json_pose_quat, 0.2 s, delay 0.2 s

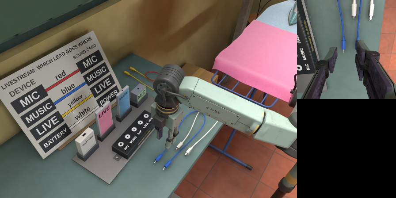R 431 517 113, 0 -2 -100, -98 -20 0, 32. Base. Camera 61 892 810, 55 -45 -71, -63 -78 1
{"arm": {"position": [0.431, 0.517, 0.113], "rotation": [0.006, 0.776, -0.631, 0.006], "gripper": 0.032}, "base": [0.000, 0.000, 0.000]}

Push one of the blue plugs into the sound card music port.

{"arm": {"position": [0.431, 0.533, 0.098], "rotation": [0.000, 0.777, -0.629, 0.002]}}
